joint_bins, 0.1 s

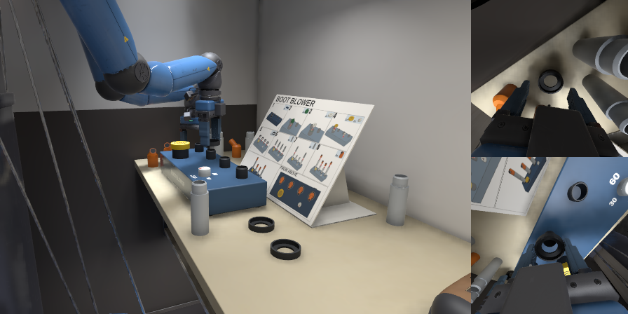R joints -45 24 77 0 -100 86, 435 136 130, 1 0 -100, -66 -75 0, 56. L joints 30 7 86 0 -93 26, 423 417 48, 0 0 -100, 83 -55 0, 78. Torso joints 786. Base. Camera 238 -887 330, 25 94 -24, 97 -26 1

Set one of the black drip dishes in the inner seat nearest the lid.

128 128 125 128 131 128 142 128 128 128 128 128 128 210 128 128 128 128
